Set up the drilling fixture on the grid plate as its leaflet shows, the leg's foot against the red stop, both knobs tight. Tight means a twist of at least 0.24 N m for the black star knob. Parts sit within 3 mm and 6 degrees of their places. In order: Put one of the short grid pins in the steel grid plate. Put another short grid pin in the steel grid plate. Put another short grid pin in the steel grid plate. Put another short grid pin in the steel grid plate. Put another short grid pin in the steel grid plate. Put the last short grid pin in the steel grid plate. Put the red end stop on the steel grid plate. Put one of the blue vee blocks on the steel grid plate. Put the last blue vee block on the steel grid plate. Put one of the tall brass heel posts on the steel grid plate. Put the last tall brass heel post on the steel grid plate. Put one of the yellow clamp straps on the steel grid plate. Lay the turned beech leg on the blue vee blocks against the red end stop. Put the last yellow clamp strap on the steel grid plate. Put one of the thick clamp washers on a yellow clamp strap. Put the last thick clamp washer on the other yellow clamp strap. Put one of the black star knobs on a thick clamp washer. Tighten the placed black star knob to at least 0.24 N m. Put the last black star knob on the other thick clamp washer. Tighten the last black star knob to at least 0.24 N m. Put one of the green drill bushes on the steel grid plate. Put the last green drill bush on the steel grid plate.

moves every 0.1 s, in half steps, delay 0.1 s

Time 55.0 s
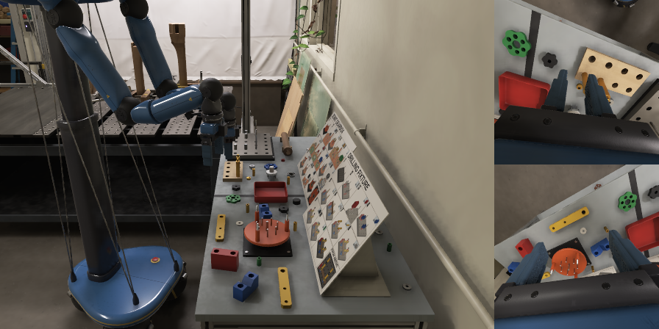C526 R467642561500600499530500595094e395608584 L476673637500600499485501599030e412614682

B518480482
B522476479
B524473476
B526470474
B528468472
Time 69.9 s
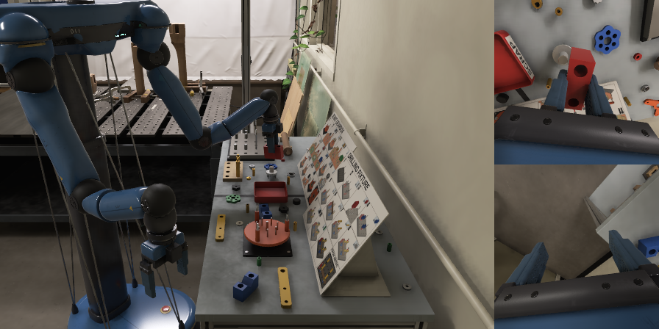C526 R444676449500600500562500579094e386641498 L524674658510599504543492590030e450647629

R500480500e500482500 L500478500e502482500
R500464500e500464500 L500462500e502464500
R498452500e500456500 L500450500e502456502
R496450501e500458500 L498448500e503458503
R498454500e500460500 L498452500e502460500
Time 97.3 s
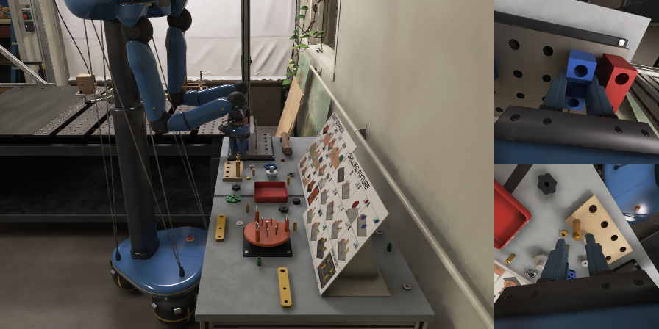C526 R485677648500600500414500551030e408638649 L489690756500600500501500600032e409638754

R500546500 L500512500500500500507
R500538500
R500526500
R500514500500500500470 L500494500
R500506500 L500470500
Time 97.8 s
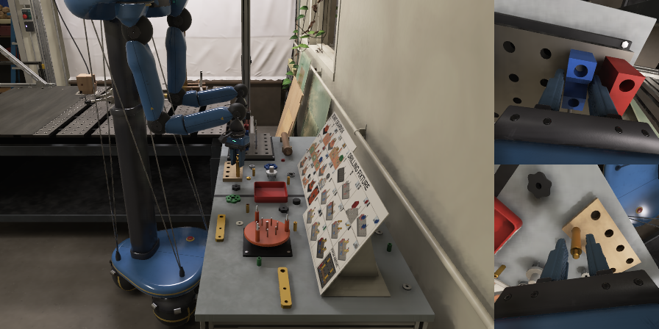C526 R485687648500600500414500551030e406638649 L489692756500600500501500600039e409638754

L500444500
L498428500
L498430500
L500462500
L500494500
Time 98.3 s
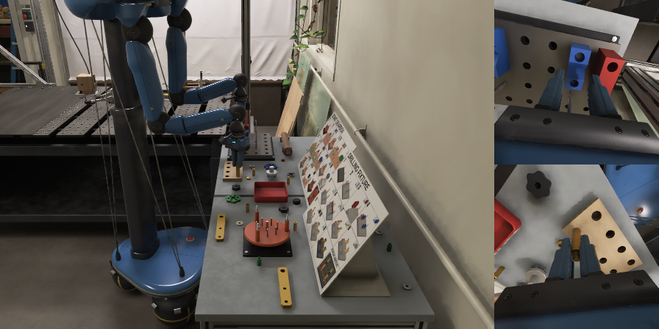C526 R485688648500600500414500551015e406638649 L489676756501600500501500600039e411639754

L500506500
hold
hold
hold
R500472500
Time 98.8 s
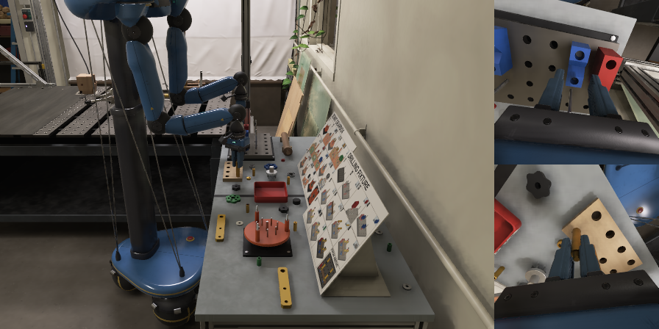C526 R485688648500600500414500551015e406638649 L489677756500600500501500600039e411639754

R500444500
R500436502
R505438507
R532450532500500498500
R561464560501500496500
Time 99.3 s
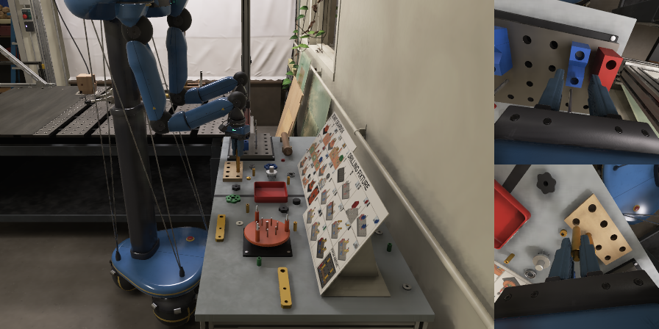C526 R488672651501600500414501551015e412637649 L489677755500600500501500600039e411639754

R576476584500500500500
R583482600500500502500
R577488609500500502500
R568492613
R558498619
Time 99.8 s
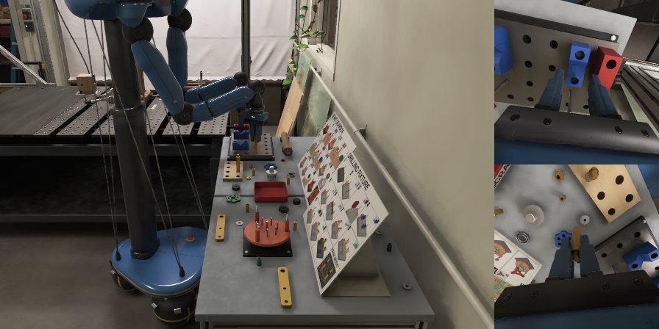C526 R509668679499600499414500551015e434629660 L489677756500600500501500600039e411639754

R551502624
R540508625
R530512623
R521508603
R512502576
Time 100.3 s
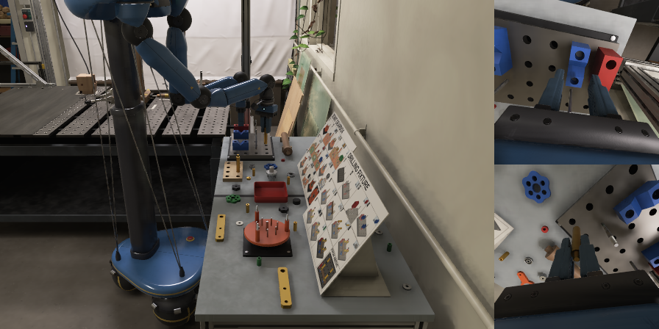C526 R519671712500600499414500551015e448616676 L489677756500600500501500600039e411639754

R506504540
R502506511
R498506498
hold
hold
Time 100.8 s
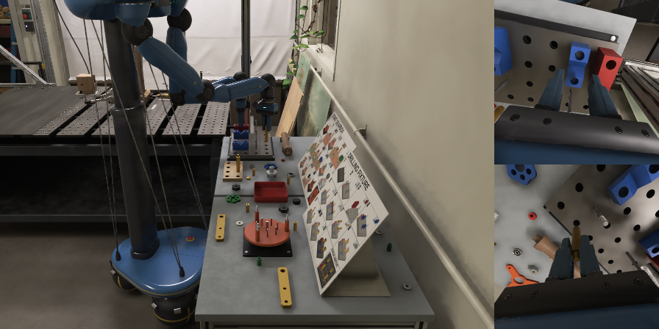C526 R520672717500600500414500551015e449614679 L489677755500600500501500600039e411639754

R500498500
hold
hold
R500524500
R500548500
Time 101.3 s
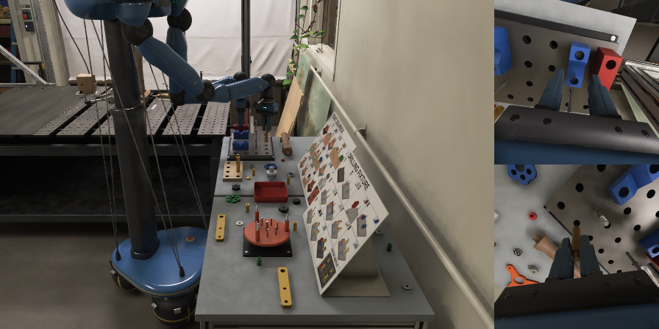C526 R520674717500600500414500551015e450613679 L489677756500600500501500600039e411639754

R498542500
R500526500
R500522500
R500520500
R498520500
